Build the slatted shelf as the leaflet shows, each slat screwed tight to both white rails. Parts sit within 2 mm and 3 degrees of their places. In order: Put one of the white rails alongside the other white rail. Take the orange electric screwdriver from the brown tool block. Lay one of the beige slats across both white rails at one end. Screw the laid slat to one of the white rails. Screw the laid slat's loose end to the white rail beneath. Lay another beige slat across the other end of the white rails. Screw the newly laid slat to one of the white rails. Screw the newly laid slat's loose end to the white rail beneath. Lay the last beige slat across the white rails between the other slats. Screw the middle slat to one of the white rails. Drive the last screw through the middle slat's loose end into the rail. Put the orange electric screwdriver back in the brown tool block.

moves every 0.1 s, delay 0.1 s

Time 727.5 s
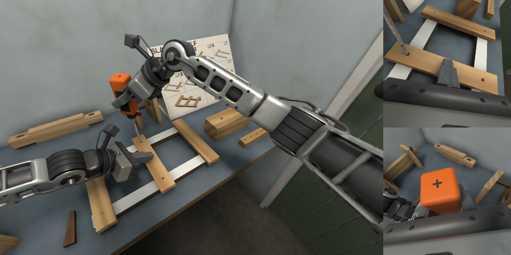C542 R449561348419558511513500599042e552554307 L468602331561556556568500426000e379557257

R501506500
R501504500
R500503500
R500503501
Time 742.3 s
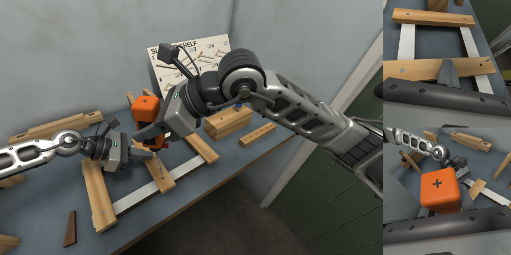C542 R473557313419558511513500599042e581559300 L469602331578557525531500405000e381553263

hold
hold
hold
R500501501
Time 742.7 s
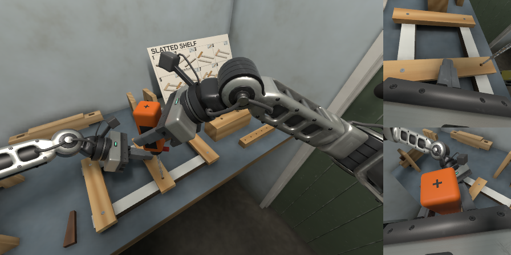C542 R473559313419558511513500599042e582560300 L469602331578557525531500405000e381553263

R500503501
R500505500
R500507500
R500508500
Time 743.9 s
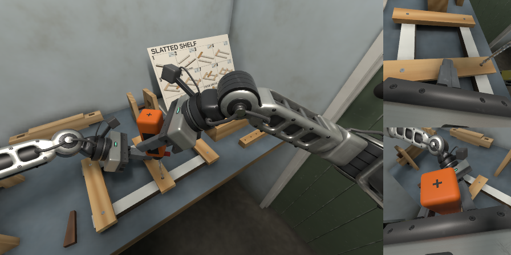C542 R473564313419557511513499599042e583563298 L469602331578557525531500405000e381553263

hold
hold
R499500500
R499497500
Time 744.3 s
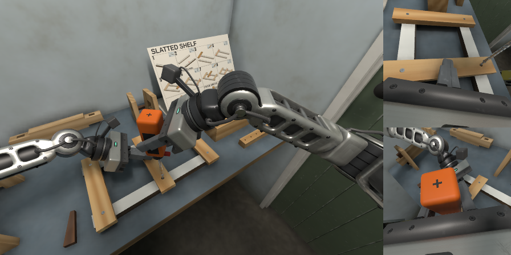C542 R473564313419557511513499599042e583563298 L469602331578557525531500405000e381553263

hold
hold
hold
L499500499
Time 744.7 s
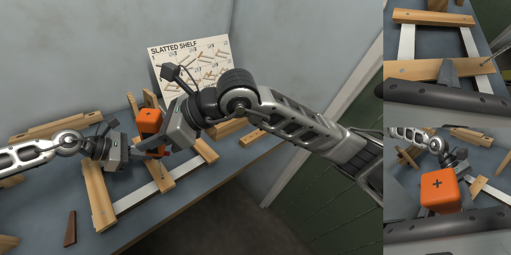C542 R473564313419558511513500599042e583562298 L469602331578557525531500405000e381553263

L500496499
L500495500
L500497500
hold
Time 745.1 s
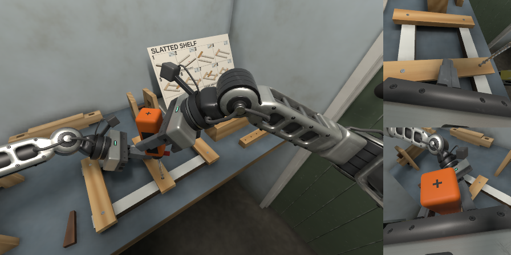C542 R473564313419558511513500599042e583562298 L469601330578557525531500405000e381552263

R500499500
hold
hold
R500499500
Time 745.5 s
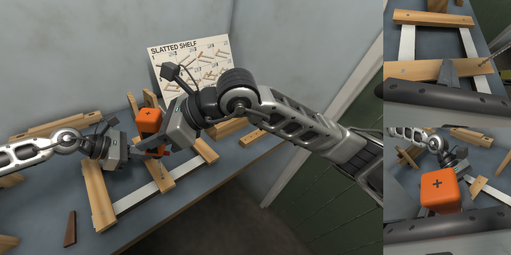C542 R473563313419558511513500599042e583562298 L469601330578557525531500405000e381552263

R501499500
R503499501
hold
hold
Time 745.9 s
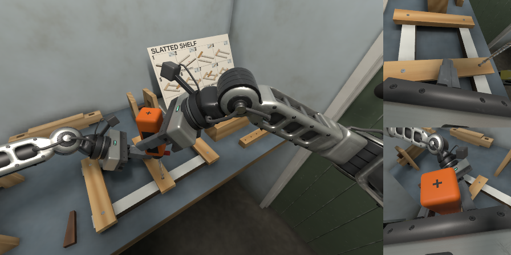C542 R473563313419558511513500599042e583562298 L469601330578557525531500405000e381552263

R499499499
R497499499
hold
hold
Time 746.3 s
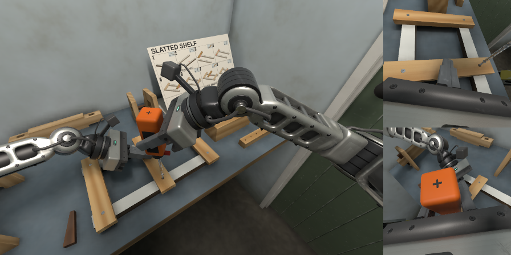C542 R473563313419558511513500599042e583562298 L469601330578557525531500405000e381552263

hold
L500502500
L500504500
L500506500
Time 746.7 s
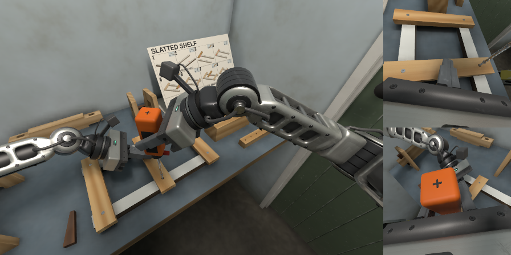C542 R473563313419558511513500599042e582562298 L469601330578557525531500405000e381552263

L500505500
hold
L499504499
hold
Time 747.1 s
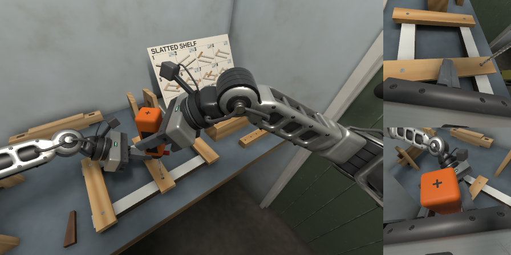C542 R473563313419558511513500599042e582562298 L469602331578557525531500405000e381553263

hold
R500501500
R500502500
R501503500 L500504499
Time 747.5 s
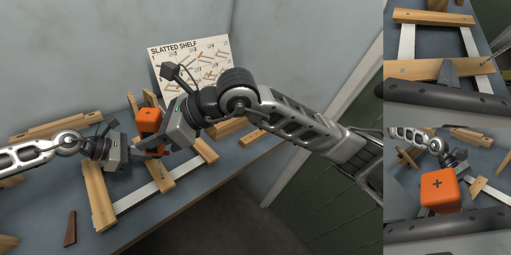C542 R473563313419558511513500599042e582562298 L469602331578557526531500405000e381553263

R501503500
R500503500
R500503500
hold
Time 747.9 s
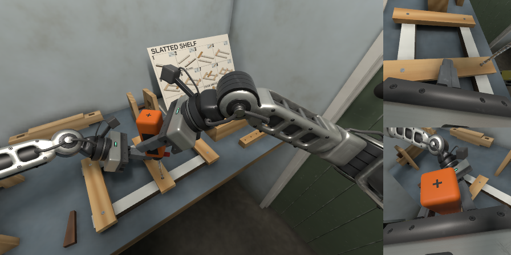C542 R473565313419557511513500599042e583563298 L469602331578557526531500405000e381553263

hold
R501503500
R501504501
R501504501
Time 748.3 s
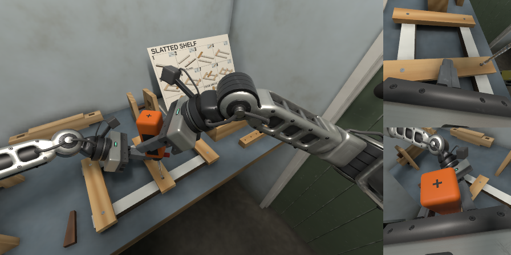C542 R473565313419557511513500599042e583563298 L469602331578557526531500405000e381553263

hold
R500505501
hold
R500506501 L499504500
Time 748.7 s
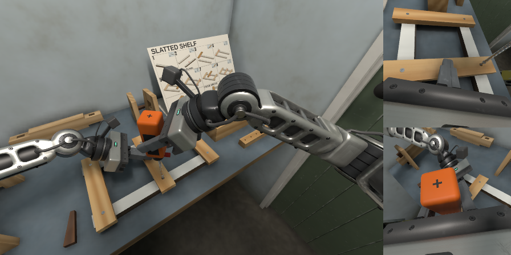C542 R473565313419557511513499599042e583563298 L469602331578557526531500405000e381553263

R500507501
R500508501
R500509501
R500509501
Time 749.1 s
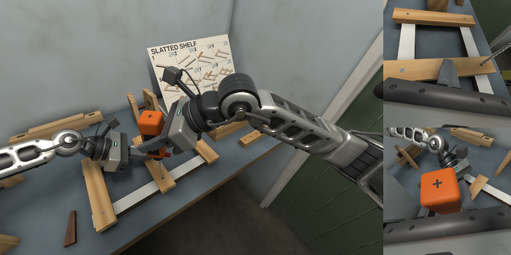C542 R474565313418557511512499599042e583563297 L469602331578557526531500405000e381553263

R500510501
R500510501
R500510501
hold
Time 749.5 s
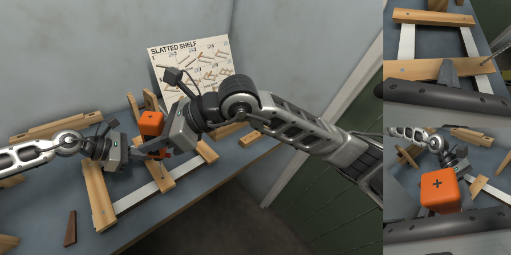C542 R474565313418557511512499599042e584564297 L469602331578557526531500405000e381553263

hold
hold
hold
hold
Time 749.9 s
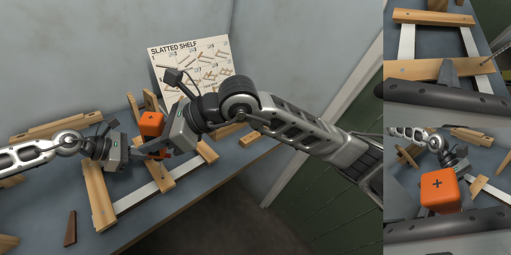C542 R474566313418557511512499599042e584564297 L469602331578557526531500405000e381553263

R500511501
R501514501
R501515502
R501516502
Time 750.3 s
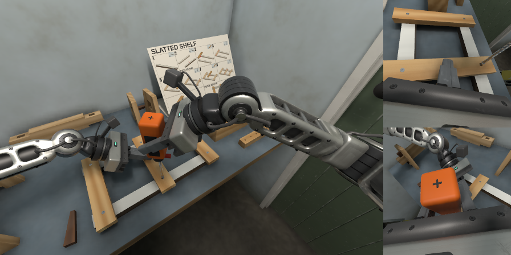C542 R474566313418556511512499599042e584564297 L469602331578557526531500405000e381553263

R500517502
hold
hold
R500517502
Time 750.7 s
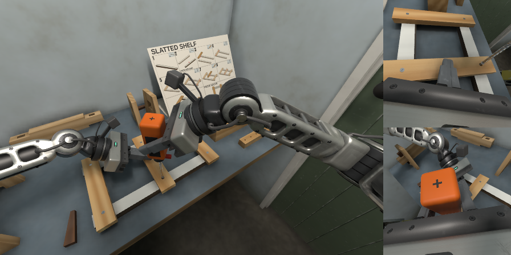C542 R474566313418556511512499599042e584564297 L469603331578557526531500405000e381553264

hold
hold
R500517502
hold
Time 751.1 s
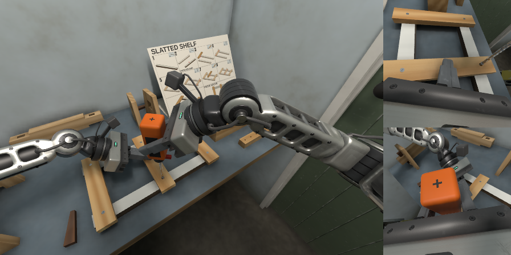C542 R474567313418556510512499599042e585565296 L469602331578557526531500405000e381553264

hold
R500517502
hold
hold
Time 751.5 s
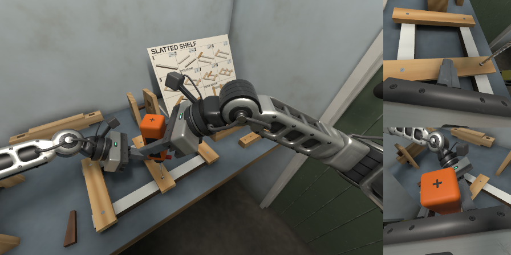C542 R474567313418556510512499599042e585565296 L469602331578557526531500405000e381553264

R500517503
hold
hold
R500517502
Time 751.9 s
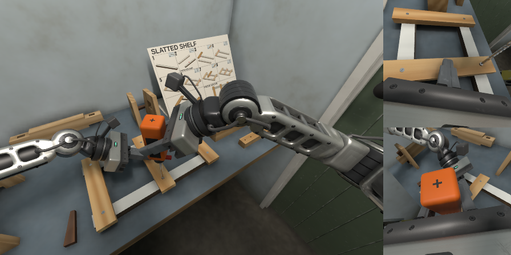C542 R474567313418556510512499599042e585565296 L469602331578557526531500405000e381553264

hold
R500517502
hold
R500517503
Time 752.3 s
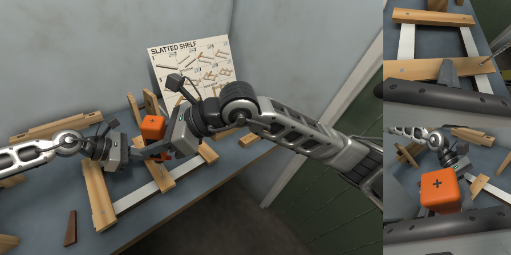C542 R474568313418556510511499599042e585565296 L469602331578557526531500405000e381553264

hold
hold
hold
R500516502
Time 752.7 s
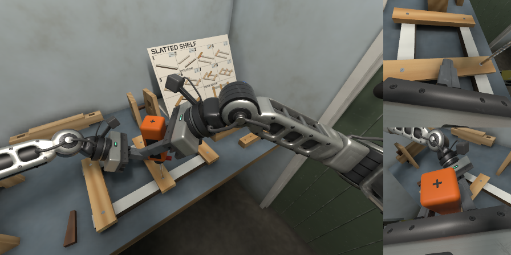C542 R474568313418556510511499599042e585565296 L469602331578557526531500405000e381553264

hold
hold
hold
R499512503
